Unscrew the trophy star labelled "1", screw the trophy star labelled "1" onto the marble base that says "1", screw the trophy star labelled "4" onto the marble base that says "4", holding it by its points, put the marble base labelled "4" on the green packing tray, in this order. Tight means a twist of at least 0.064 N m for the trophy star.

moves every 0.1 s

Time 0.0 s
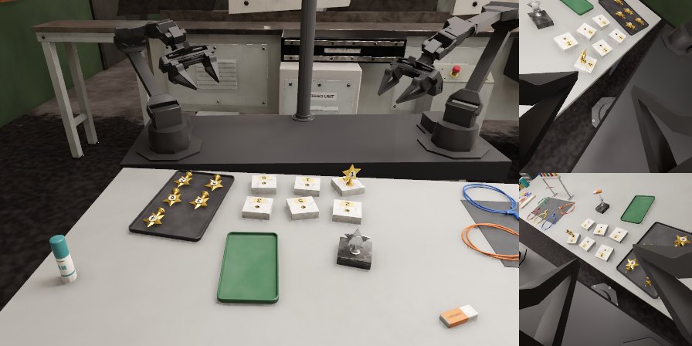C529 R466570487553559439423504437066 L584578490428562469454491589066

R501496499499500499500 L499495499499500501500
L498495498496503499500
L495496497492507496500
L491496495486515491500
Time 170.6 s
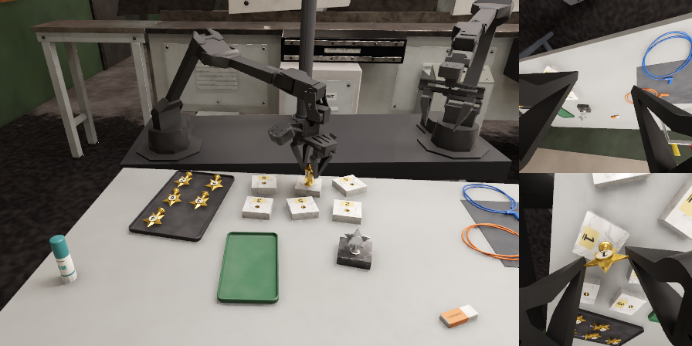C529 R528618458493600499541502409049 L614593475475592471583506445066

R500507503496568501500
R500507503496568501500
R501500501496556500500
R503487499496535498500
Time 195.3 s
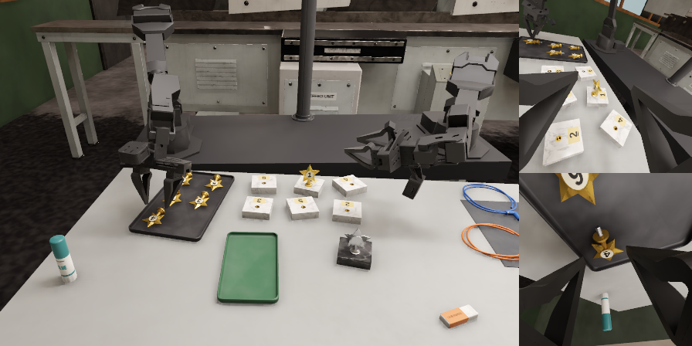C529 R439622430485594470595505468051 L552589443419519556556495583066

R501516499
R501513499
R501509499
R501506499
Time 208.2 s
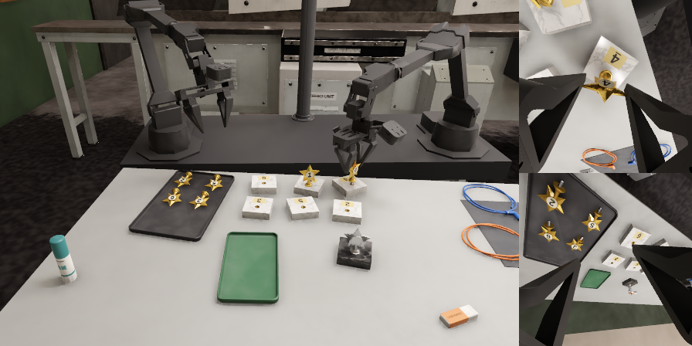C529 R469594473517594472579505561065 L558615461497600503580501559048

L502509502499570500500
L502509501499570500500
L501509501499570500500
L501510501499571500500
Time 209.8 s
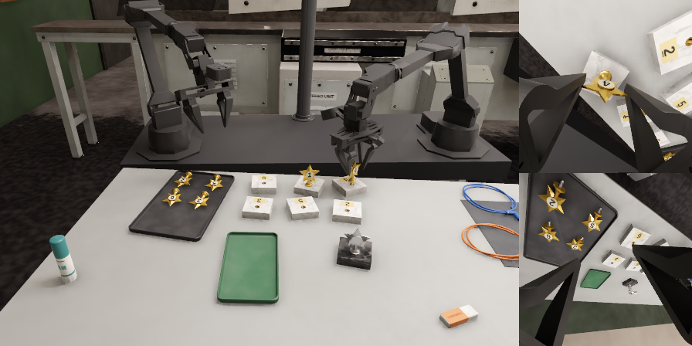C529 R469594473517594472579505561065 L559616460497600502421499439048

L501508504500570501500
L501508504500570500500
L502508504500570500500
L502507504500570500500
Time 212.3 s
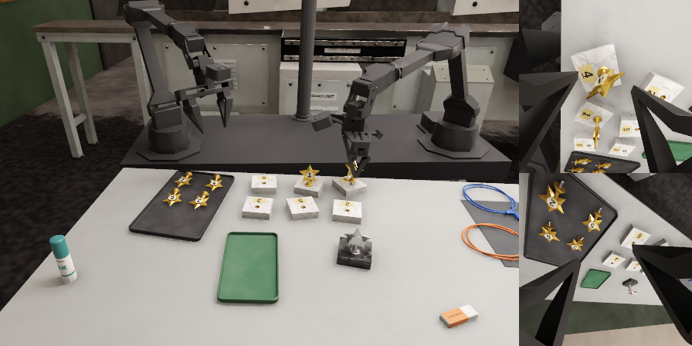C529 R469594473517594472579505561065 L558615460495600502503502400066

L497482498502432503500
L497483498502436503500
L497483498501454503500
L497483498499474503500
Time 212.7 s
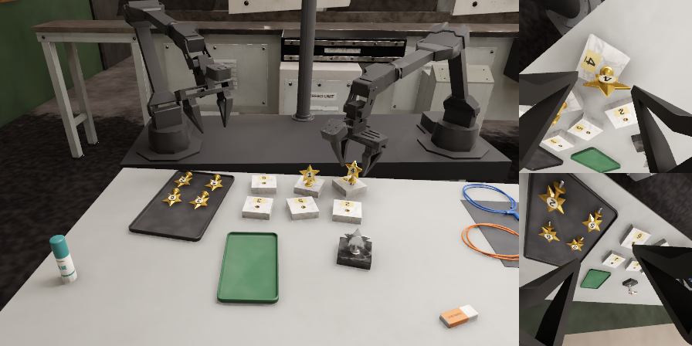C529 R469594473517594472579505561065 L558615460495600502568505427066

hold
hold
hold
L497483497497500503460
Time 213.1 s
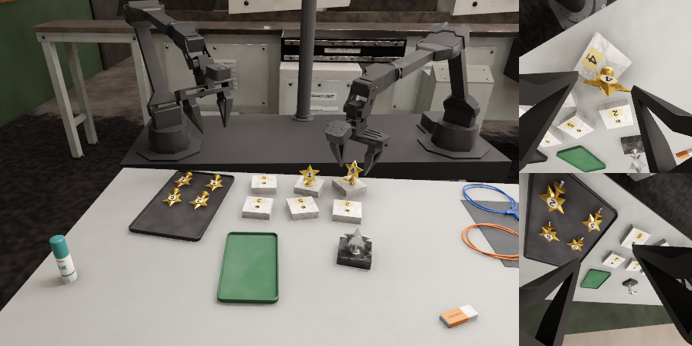C529 R469594473517594472579505561065 L558615460495600502574505433066

L497483497497500503460
L497483498497500503460
L497483498498500503490
L498489499499500502490
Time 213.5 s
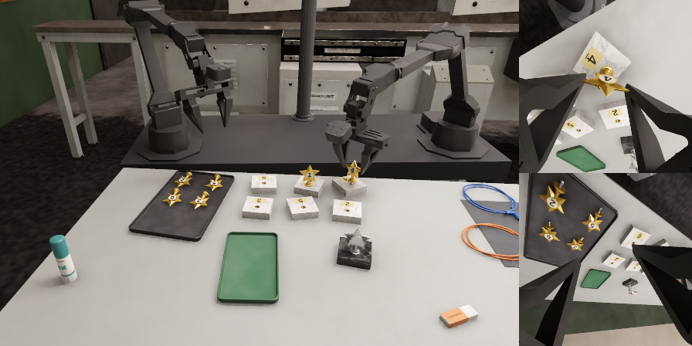C529 R469594473517594472579505561065 L558615460495600502574505433048

L501500501500500499490
L502505502501513499500
L503506502500534499500
L503506502499554499500
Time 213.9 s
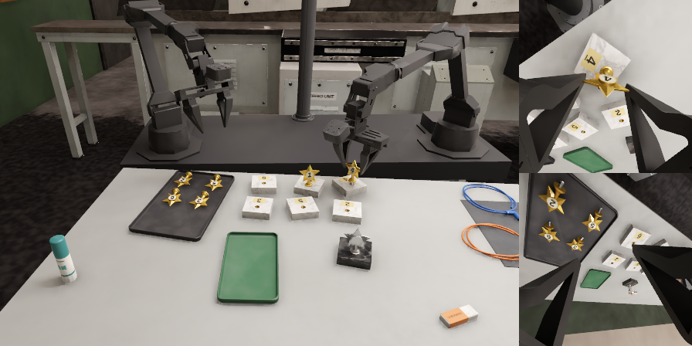C529 R469594473517594472579505561065 L558615460495600502564505424048

L503506501498565500500
L503506500498568500500
L503506499498568500500
L504506499498568500500
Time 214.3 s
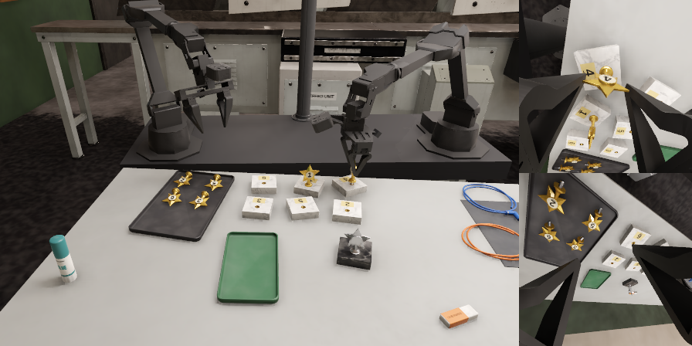C529 R469594473517594472579505561065 L557616461495600503495503400048

L504506499497568500500
L504506498497568500500
L504506498497568500500
L503506498497568501500
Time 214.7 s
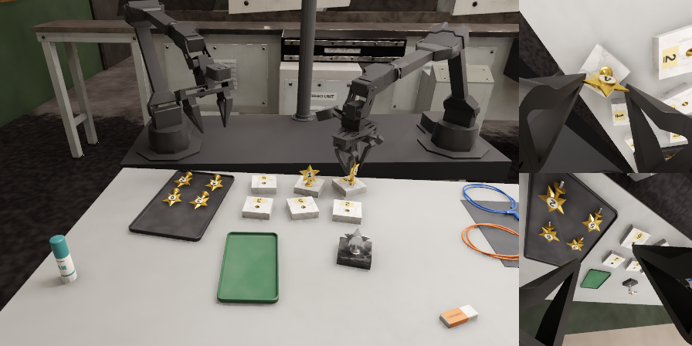C529 R469594473517594472579505561065 L558616461496600503426499433048

L503506498497568501500
L503506498498568501500
L503506499498569501500
L503506499498569501500
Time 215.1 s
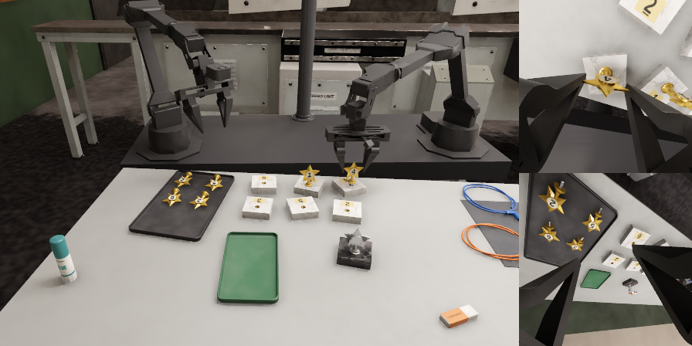C529 R469594473517594472579505561065 L558616461496600503400496505048

L502506500498568501500
L500500499497556502500
L497489498495536504500
L495483499495517505518
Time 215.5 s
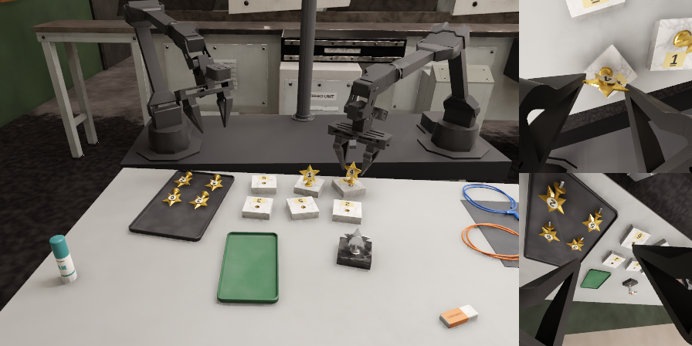C529 R469594473517594472579505561065 L558616460495600502424495565048

L496482499
L496481500
hold
L497481499498488504500
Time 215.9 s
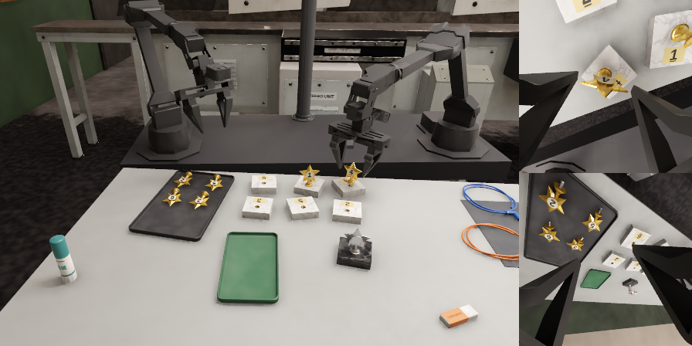C529 R469594473517594472579505561065 L558616460495600502427495569066

L497481499499466504500
L496481499501445503500
L497481499502435503500
L497481499502432503500
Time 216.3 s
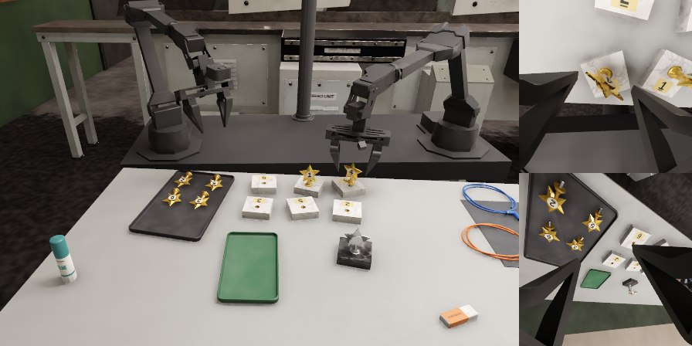C529 R469594473517594472579505561065 L557616460494600502404494526066

L497481499502432503500
L497481499502431503500
L496481498502431503500
L496481498502432503500
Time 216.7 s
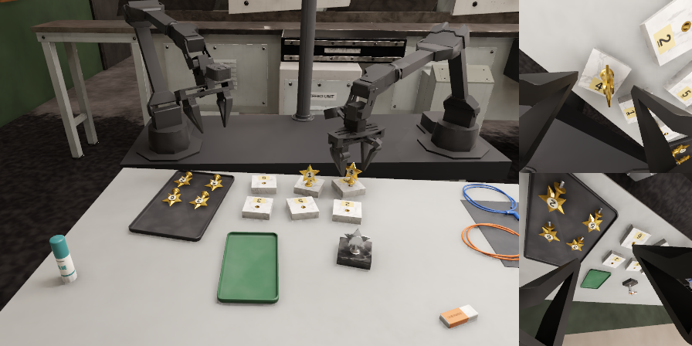C529 R469594473517594472579505561065 L557616460494600501419496441066

L496481498502432503500
L496481498502432503500
L496482498502431503500
L496482498502431503500
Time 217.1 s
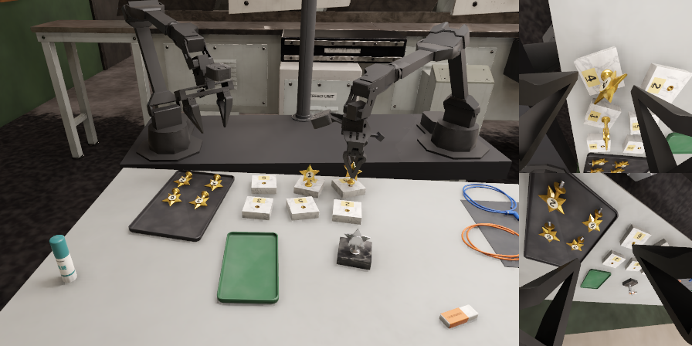C529 R469594473517594472579505561065 L557616460495600501486501401066

L496482498502432503500
L496482498502432503500
L496482498502432503500
L496482498501443503500
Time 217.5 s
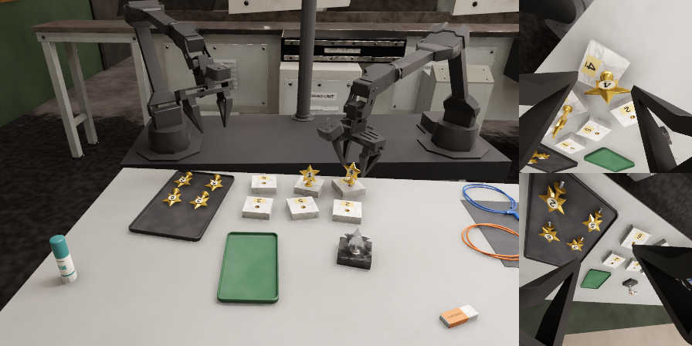C529 R469594473517594472579505561065 L557616460495600501560504420066

L496483498500464503500
hold
hold
L496483498
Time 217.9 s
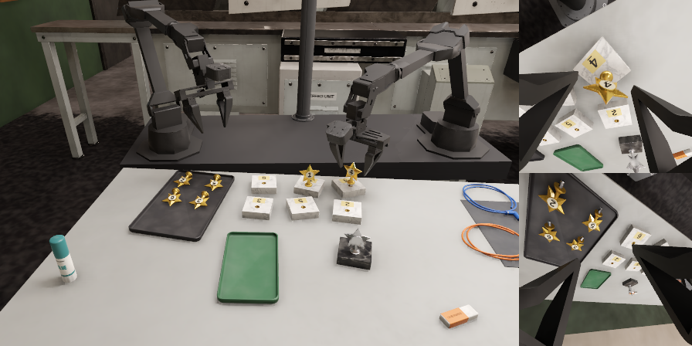C529 R469594473517594472579505561065 L557615460495600501576505435066

hold
hold
L496488497499500502500
L497491496500500501500
L497493495501501500500
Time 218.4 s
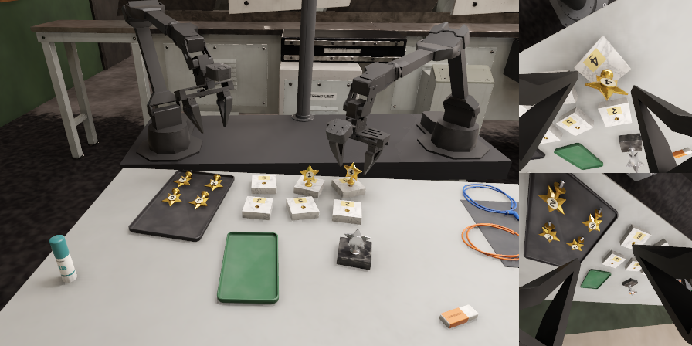C529 R469594473517594472579505561065 L557615460495600502576505435066

L497496494502501500500
hold
L497494496500500501460
L498493497499500501460
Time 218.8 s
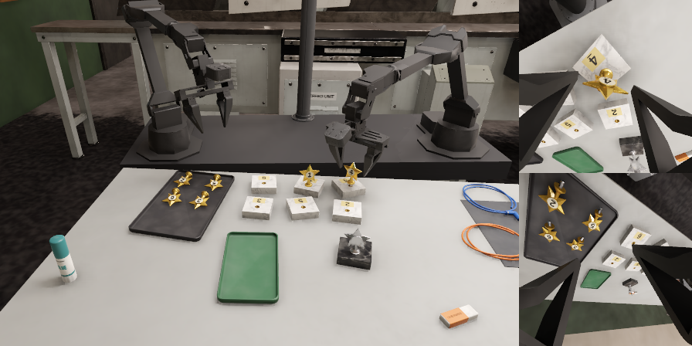C529 R469594473517594472579505561065 L557615459496600504575505434052

L498492497499500501460
L498493497499500501490
L498494498499500501490
L501500500500500499490
L505507502501504498500
L506508502501522498500
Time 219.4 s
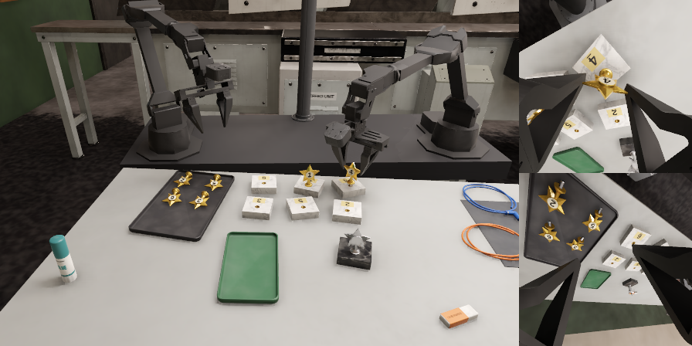C529 R469594473517594472579505561065 L557615459496600504575505434049

L506508502500544499500
L506508502500560500500
L506508502500567501500
L506508502500569501500
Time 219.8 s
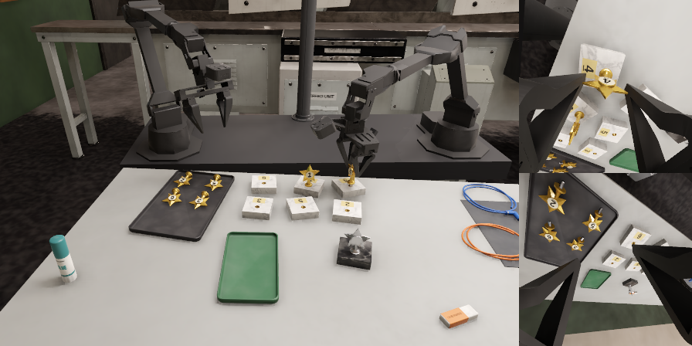C529 R469594473517594472579505561065 L557615459497600504517505402049

L506508502500569501500
L506508502500568501500
L506508501500568501500
L506508501500568501500
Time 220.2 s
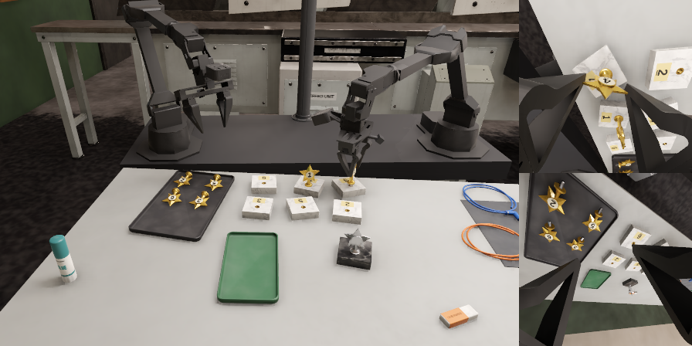C529 R469594473517594472579505561065 L557615459497600504450502414049

L505508501500568501500
L505508501500568501500
L505508501500568501500
L505509500500569501500
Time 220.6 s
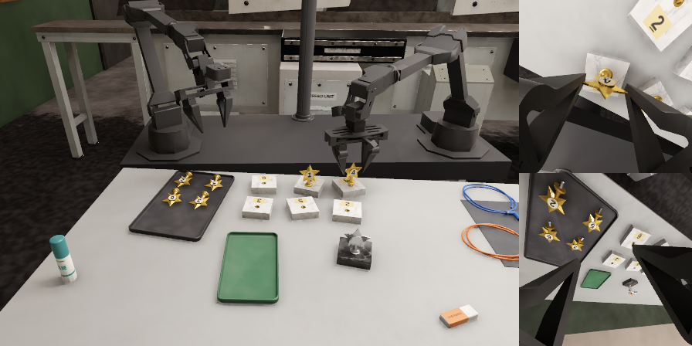C529 R469594473517594472579505561065 L557616459497600504401498484049

L504509500499569501500
L504508500499569501500
L503506500499565502500
L499496501498547502500
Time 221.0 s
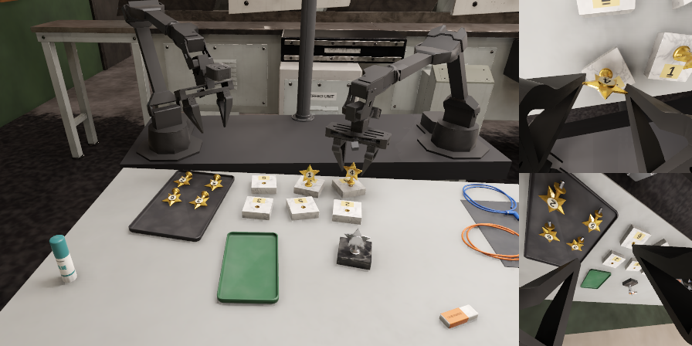C529 R469594473517594472579505561065 L558616459498600504414496550049

L496485502497527503517
L495483502497511503500
hold
hold
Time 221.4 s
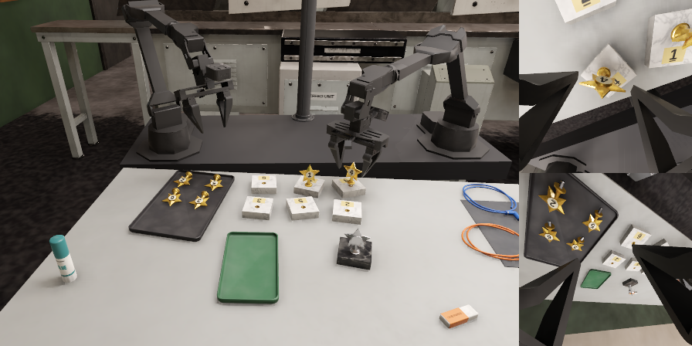C529 R469594473517594472579505561065 L557616460498600504428495569066

L496483499498497503500
L496483499498478502500
L496483499499455502500
L496483498500439501500
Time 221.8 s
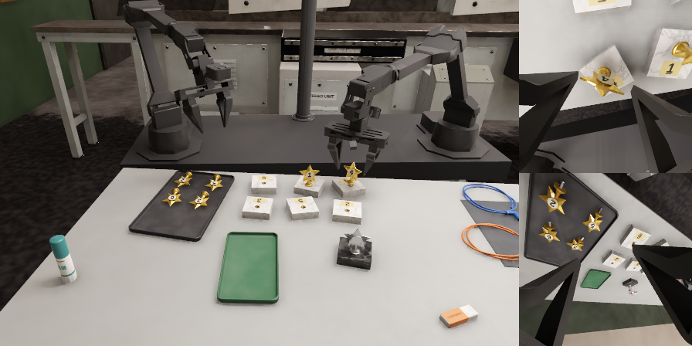C529 R469594473517594472579505561065 L557615460498600504411496545066

L496483498500433501500
L497483498500433501500
L497484498500432501500
L497484498500432501500
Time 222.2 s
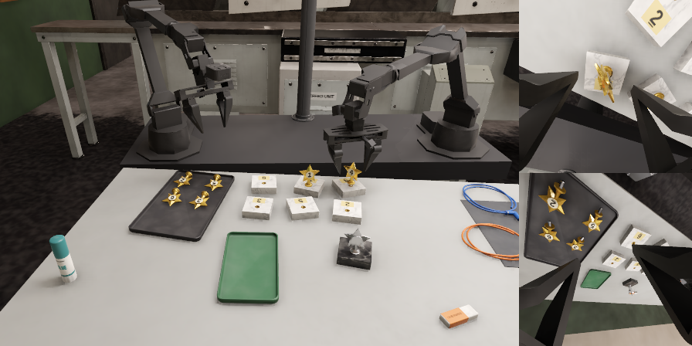C529 R469594473517594472579505561065 L557615460498600504405499469066

L498484498500432501500
L498484498500432501500
L498484498500432501500
L498484498500432501500
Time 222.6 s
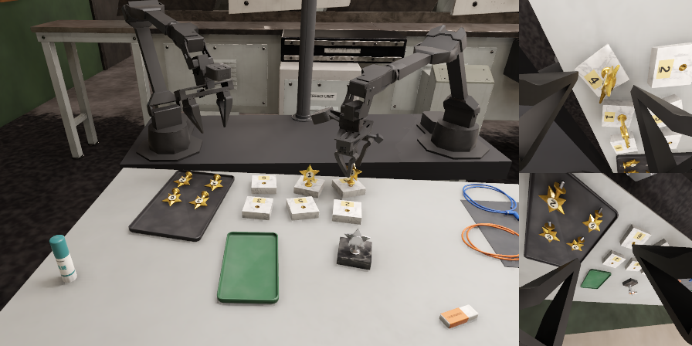C529 R469594473517594472579505561065 L557615460498600504455503411066

L498484498500432501500
L498484498500432501500
L498483498500432501500
L498483498500432501500
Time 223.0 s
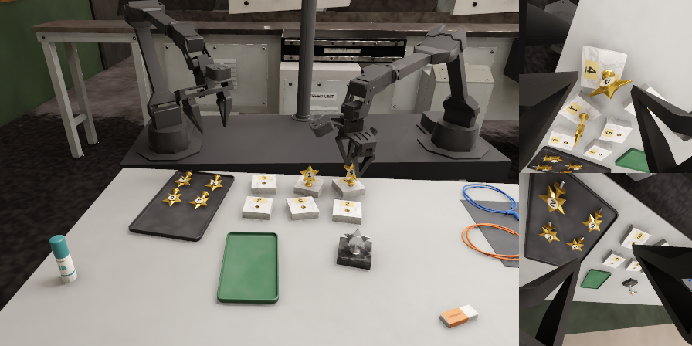C529 R469594473517594472579505561065 L557615460498600504531505405066

L498484498500436501500
L498484498499454502500
L498484498499474502500
hold
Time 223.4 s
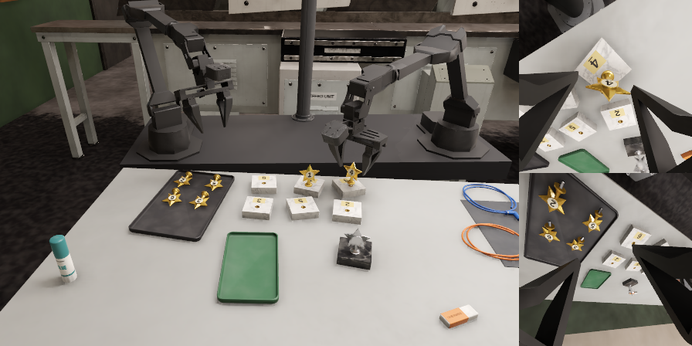C529 R469594473517594472579505561065 L557615460498600504572504431066

L498484498498497503500
hold
hold
L497484498498500503460
L497484498498500503460
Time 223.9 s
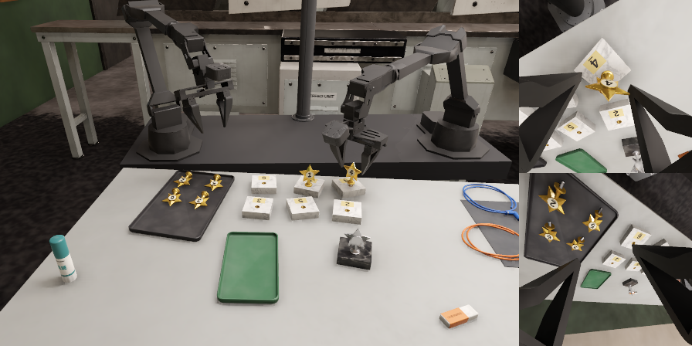C529 R469594473517594472579505561065 L557615460498600504573504432048

L497484498498500503460
L497484498498500503490
L499491499499500502490
L502503501500500499490
L503509502501512499500
L503509502501534500500
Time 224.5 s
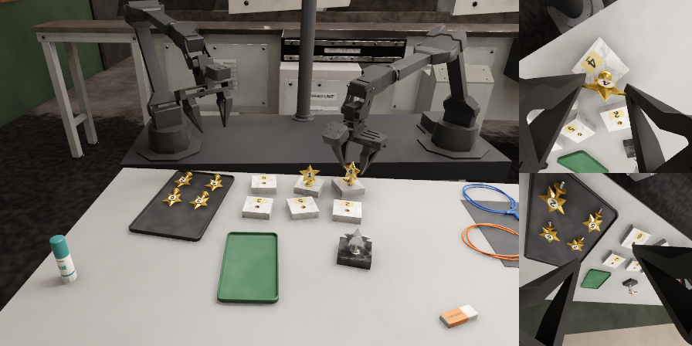C529 R469594473517594472579505561065 L557616460498600504569504428049

L502508501500554501500
L502507502500565501500
L502507502500568502500
L502507502501568502500
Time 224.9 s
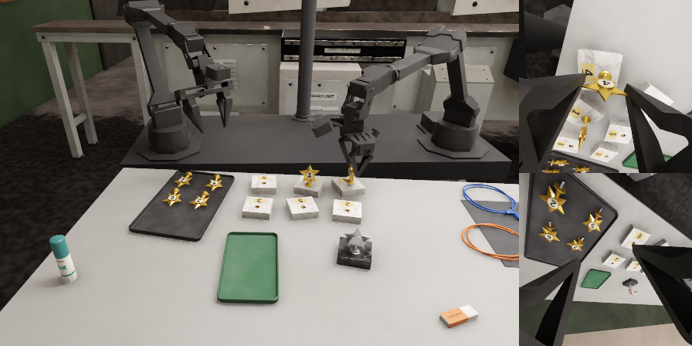C529 R469594473517594472579505561065 L557616460498600504504504400049

L502507503501568502500
L502507503501568502500
L502507503501568501500
L502507503501569501500
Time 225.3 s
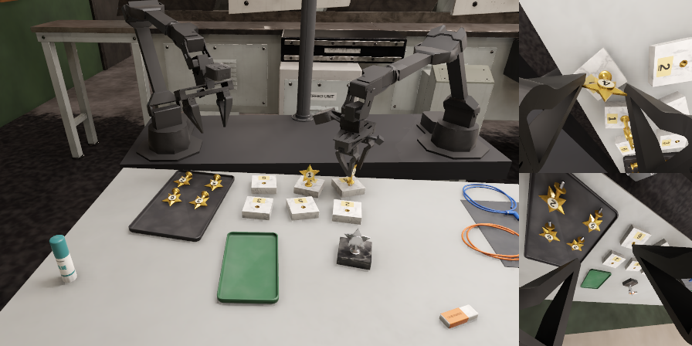C529 R469594473517594472579505561065 L557616459498600503432501426048

L503507503501569501500
L503507503501569501500
L503507504501568501500
L503506504501568501500
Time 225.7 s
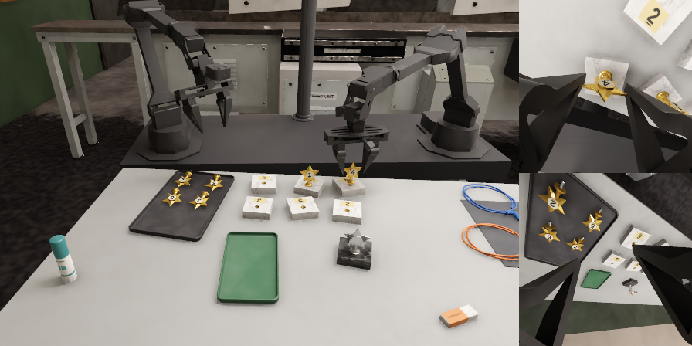C529 R469594473517594472579505561065 L558616459498600504400498496048

L503506504501568501500
L503506504501568501500
L502499503500557502500
L501488501499536503500
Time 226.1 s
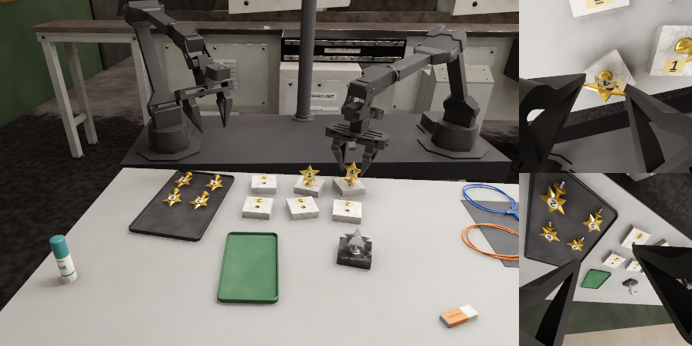C529 R469594473517594472579505561065 L557616460498600504419497558048

L500482501498517504518
L500481500
hold
hold
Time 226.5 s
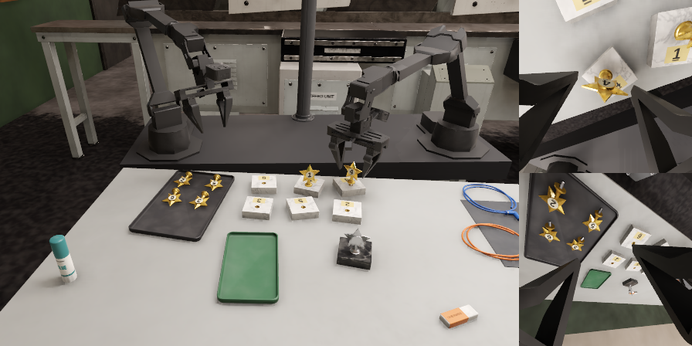C529 R469594473517594472579505561065 L558616460498600504428496569066

L499480499498487503500
L498480499499465502500
L498480499499445501500
L498480500500434501500
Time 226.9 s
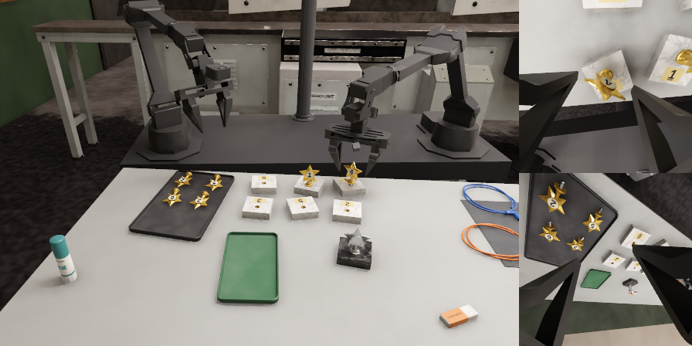C529 R469594473517594472579505561065 L558616460499600505407497536066

L497480499499431501500
L496480499499431501500
L496480499499431501500
L496480499499431501500
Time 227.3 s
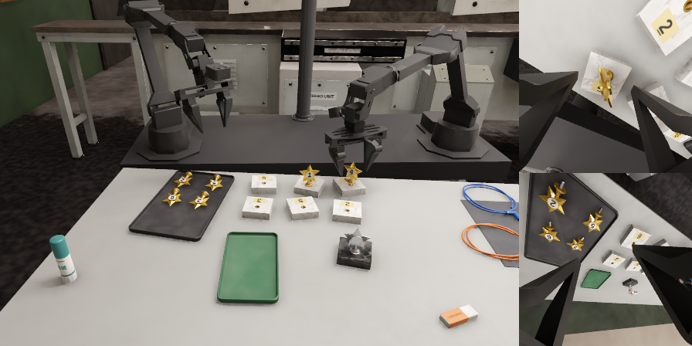C529 R469594473517594472579505561065 L558616460499600505406500467066

L497481499499431501500
L497481498499431501500
L497481498499431501500
L497481498499431501500
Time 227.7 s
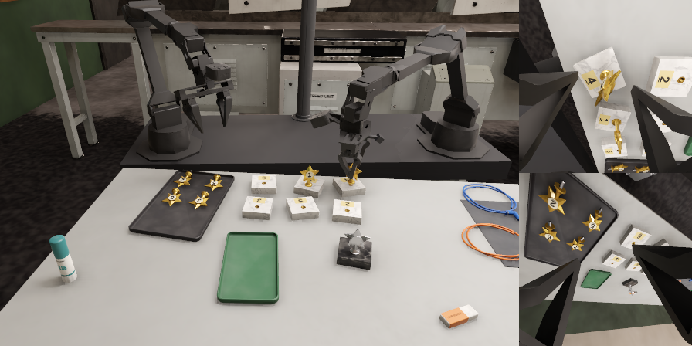C529 R469594473517594472579505561065 L558616460499600505458504409066

L497481498499431501500
L497481498499431501500
L497481499499431501500
L497481499499430501500
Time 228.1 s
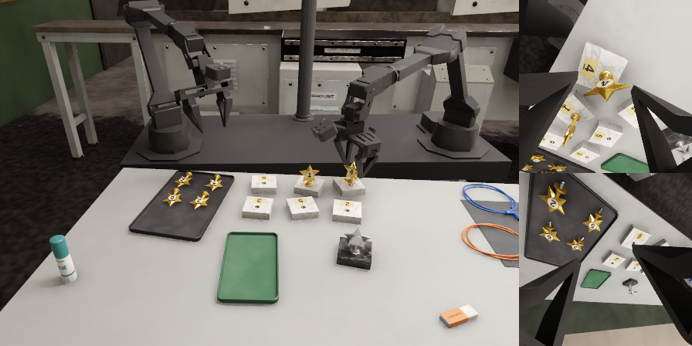C529 R469594473517594472579505561065 L558616460499600505545505411066

L496481499499443502500
L496482499498464502500
L496482499498484503500
hold
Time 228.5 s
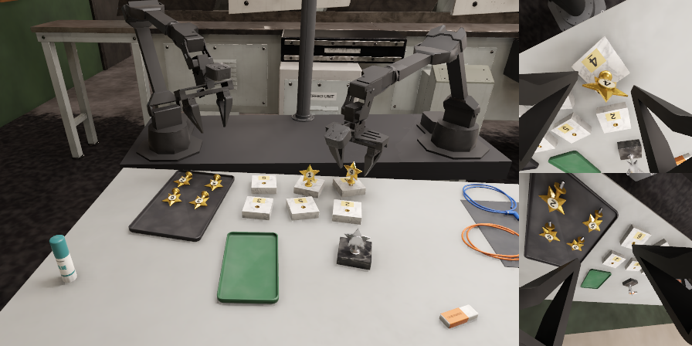C529 R469594473517594472579505561065 L558616460499600505577504436066

hold
hold
L497482499497500504460
L497482499497500504460
L497482499497500504460
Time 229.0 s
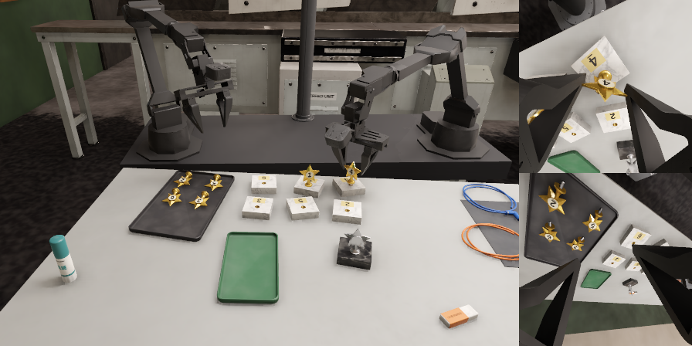C529 R469594473517594472579505561065 L558616460499600504577504436048

L497482499498500503490
L499489500499500502490
L503502502501500499490
L504509503501512499500
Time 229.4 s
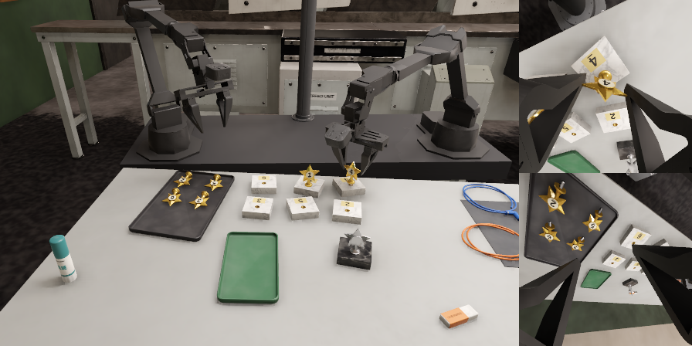C529 R469594473517594472579505561065 L558616460499600505577504436048

L504509503501534500500
L504509503501555501500
L504509503501566501500
L504509503501569501500
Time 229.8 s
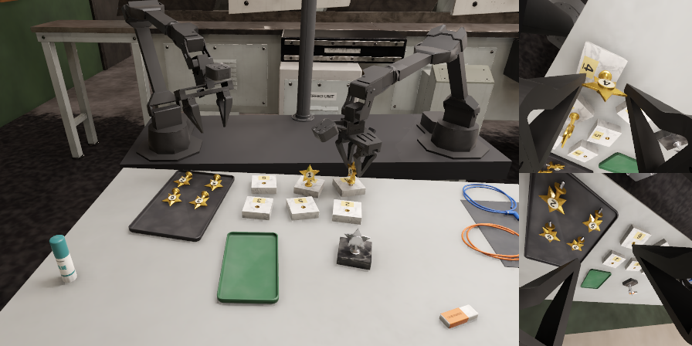C529 R469594473517594472579505561065 L558616460498600504528504404048

L504509503501569501500
L504508503501569501500
L503508503502570501500
L503508504502570501500
